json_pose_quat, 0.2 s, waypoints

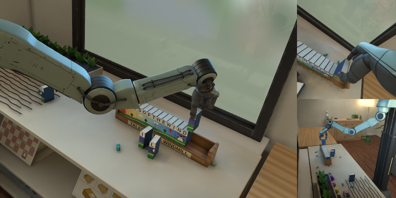R 701 -411 970, -1 4 -100, 100 1 -1, 34, tips 19 20 149, 20 92 150, 8 54 76, -13 51 68. Base. Camera -246 -746 1591, 73 44 -52, 57 -81 12
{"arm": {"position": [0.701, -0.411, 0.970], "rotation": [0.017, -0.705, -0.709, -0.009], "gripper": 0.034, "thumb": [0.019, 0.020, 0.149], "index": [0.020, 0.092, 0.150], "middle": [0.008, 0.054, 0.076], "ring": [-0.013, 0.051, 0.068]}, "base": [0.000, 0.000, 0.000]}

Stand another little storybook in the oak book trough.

{"arm": {"position": [0.706, -0.422, 0.968], "rotation": [0.010, -0.706, -0.708, -0.008], "gripper": 0.019, "thumb": [0.020, 0.033, 0.147], "index": [0.021, 0.077, 0.148]}, "base": [0.000, 0.000, -0.001]}
